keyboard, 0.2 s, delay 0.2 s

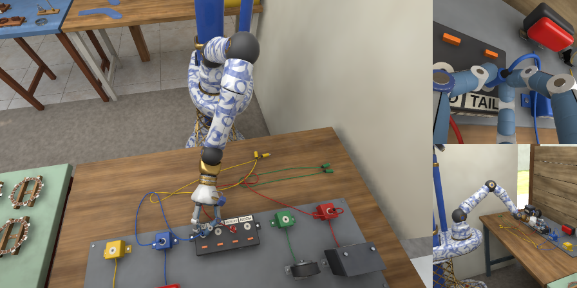R -62 681 89, -14 42 -89, -99 -15 9, 6, tips 0 -17 145, 6 6 142, -5 5 144. Base. Camera 764, -2 85 52, 100 2 0

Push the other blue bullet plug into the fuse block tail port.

> f9 w1 z22 thumb 0 1 -2 index 1 0 1 middle 2 4 0
